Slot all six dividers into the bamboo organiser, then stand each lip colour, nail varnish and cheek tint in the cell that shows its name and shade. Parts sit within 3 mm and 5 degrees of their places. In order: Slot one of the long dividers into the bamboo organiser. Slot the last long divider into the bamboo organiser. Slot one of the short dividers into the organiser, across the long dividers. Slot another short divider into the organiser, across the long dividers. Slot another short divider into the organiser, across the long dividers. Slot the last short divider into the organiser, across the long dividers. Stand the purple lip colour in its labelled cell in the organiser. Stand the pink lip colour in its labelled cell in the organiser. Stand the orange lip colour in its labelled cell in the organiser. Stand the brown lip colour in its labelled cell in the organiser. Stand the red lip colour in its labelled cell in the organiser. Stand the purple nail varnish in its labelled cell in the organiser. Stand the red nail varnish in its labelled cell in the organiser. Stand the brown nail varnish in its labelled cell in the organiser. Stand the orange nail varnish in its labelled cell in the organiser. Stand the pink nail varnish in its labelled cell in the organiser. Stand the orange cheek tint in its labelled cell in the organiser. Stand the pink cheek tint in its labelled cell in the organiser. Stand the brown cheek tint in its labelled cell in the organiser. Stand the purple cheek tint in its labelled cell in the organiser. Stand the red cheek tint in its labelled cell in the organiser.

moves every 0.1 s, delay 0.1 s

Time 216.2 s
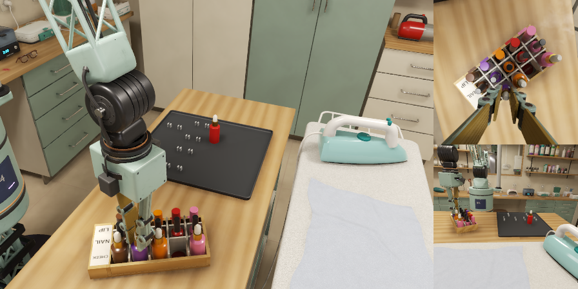C536 R464658383500600500581500441020e414470410

hold
hold
hold
hold
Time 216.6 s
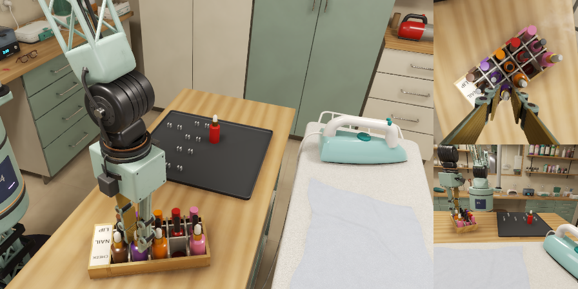C536 R464658383500600500581500441028e414470410

hold
R500492500
R501483500
R501469501
R501459504500500500504
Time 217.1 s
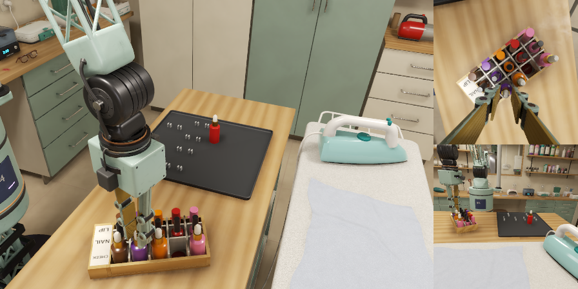C536 R464653383500600500581500441028e412468411

R504455515
R509458528
R514469541
R516478549
